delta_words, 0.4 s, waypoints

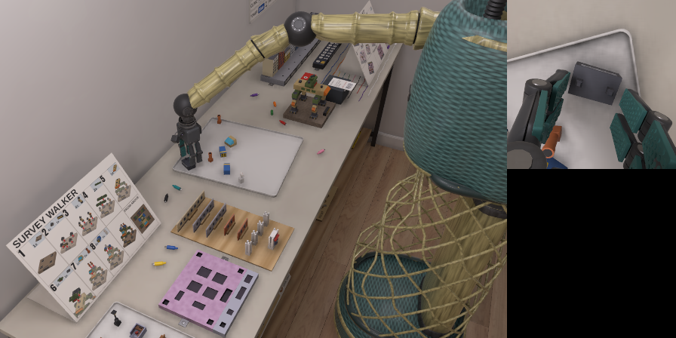R -239 1141 1385, 0 100 0, -62 0 79, 58. Base. Camera 1188, 0 66 75, 100 -1 0

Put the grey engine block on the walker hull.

R left 1 down 21 near 1 tipaway 0 close 40 B500500500
